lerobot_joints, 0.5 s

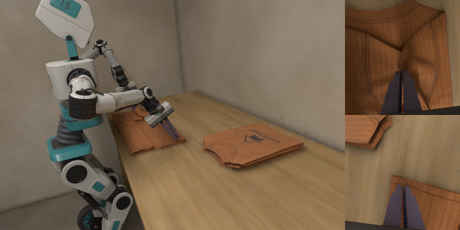R joints 106 106 -120 134 -124 62 -44, 376 -434 832, 47 -8 -88, -87 15 -48, 5. L joints 119 25 -122 127 -93 59 0, 372 82 862, 21 -4 -98, 96 -17 22, 5. Torso joints 306. Base. Camera -112 -1317 1284, 45 83 -32, 85 -51 -10
{"right_j1.pos": 106.0, "right_j2.pos": 105.8, "right_j3.pos": -120.0, "right_j4.pos": 133.8, "right_j5.pos": -123.7, "right_j6.pos": 61.7, "right_j7.pos": -43.8, "right_grip.pos": 4, "left_j1.pos": 118.8, "left_j2.pos": 24.6, "left_j3.pos": -121.9, "left_j4.pos": 127.5, "left_j5.pos": -93.3, "left_j6.pos": 59.1, "left_j7.pos": 0.0, "left_grip.pos": 4, "t1.pos": 306.3, "forward.pos": 0.0, "left.pos": 0.0, "turn_left.pos": 0.0}

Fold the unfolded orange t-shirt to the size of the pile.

{"right_j1.pos": 105.5, "right_j2.pos": 106.9, "right_j3.pos": -120.9, "right_j4.pos": 134.9, "right_j5.pos": -126.6, "right_j6.pos": 60.1, "right_j7.pos": -42.6, "right_grip.pos": 5, "left_j1.pos": 118.2, "left_j2.pos": 23.7, "left_j3.pos": -124.2, "left_j4.pos": 129.0, "left_j5.pos": -97.6, "left_j6.pos": 57.2, "left_j7.pos": 3.9, "left_grip.pos": 5, "t1.pos": 306.2, "forward.pos": 0.0, "left.pos": 0.0, "turn_left.pos": 0.0}
